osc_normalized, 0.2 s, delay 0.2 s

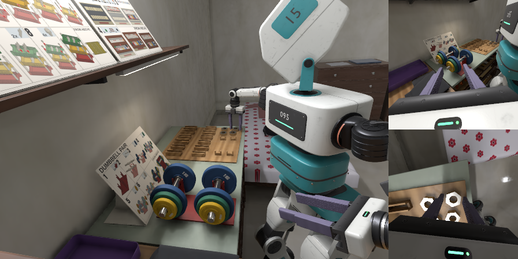R -8 -738 30, 0 0 -100, -66 75 0, 60. L 325 285 285, 36 -88 -30, -93 -38 0, 64. Base. Camera 638 640 695, -22 -89 -40, -96 28 -10

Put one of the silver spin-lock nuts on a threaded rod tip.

[0.000, 0.000, 0.000, 0.000, 0.000, 0.000, 0.52, 0.000, 0.000, 0.000, 0.000, 0.000, 0.000, 0.00, 0.000, 0.000, 0.000]
